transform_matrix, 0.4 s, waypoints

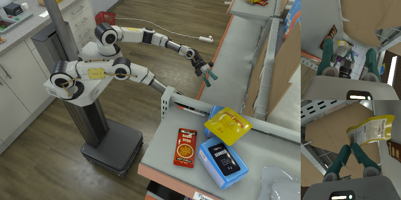R 746 -7 127, 97 -14 -18, -16 10 -98, 1. L 684 222 148, 79 -51 -34, 29 -19 94, 72. Camera 743 -625 961, -30 56 -77, 90 43 -4
right matrix: -0.152 -0.164 0.975 0.746 -0.986 0.098 -0.137 -0.007 -0.073 -0.982 -0.177 0.127; gripper: 0.001
left matrix: 0.544 0.285 0.789 0.684 0.839 -0.187 -0.510 0.222 0.002 0.940 -0.341 0.148; gripper: 0.072

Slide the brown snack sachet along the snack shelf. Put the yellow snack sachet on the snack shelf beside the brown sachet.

right matrix: -0.152 -0.164 0.975 0.746 -0.986 0.098 -0.137 -0.007 -0.073 -0.982 -0.176 0.127; gripper: 0.000
